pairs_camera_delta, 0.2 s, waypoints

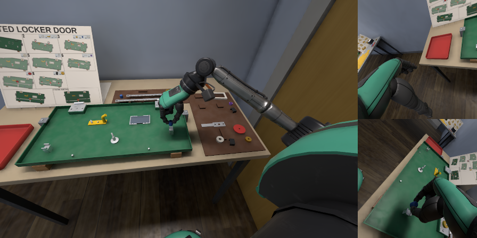R -30 7 529, -4 71 71, -99 8 -13, 3, tips 15 34 124, 16 59 125, 7 45 63, -10 42 56, -22 42 51. L -534 131 167, -5 70 71, 76 49 -43, 96, tips 15 12 123, 21 -106 124, 4 -106 125, -13 -107 122, -28 -104 102. Base. Head -30 40. Camera 497, 5 -71 -70

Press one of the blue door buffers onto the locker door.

R: position x=-40 y=+23 z=-25 rotation rx=+0.1 ry=-1.1 rz=-1.1 grip=-3 thumb thumb_x=+2 thumb_y=+21 thumb_z=-8 index index_x=+3 index_y=-21 index_z=-9 middle middle_x=+0 middle_y=+0 middle_z=+0 ring ring_x=-1 ring_y=+0 ring_z=+0 little little_x=+0 little_y=+0 little_z=+0 | L: position x=+0 y=+0 z=+0 | base forward=+0 left=+0 turn_left=+0.0 | head pan=+0.1 tilt=-0.1
